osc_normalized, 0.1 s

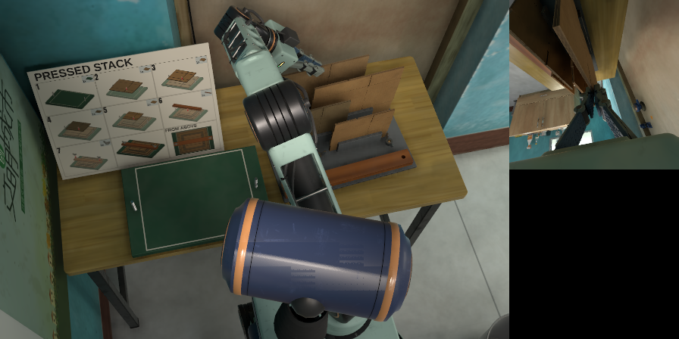R 574 -88 980, 5 -68 -73, 100 7 0, 4. Camera -247 237 2163, 44 -10 -89, -21 -98 0

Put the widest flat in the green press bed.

[0.000, 0.000, 0.037, 0.000, 0.000, 0.000, 1.00]
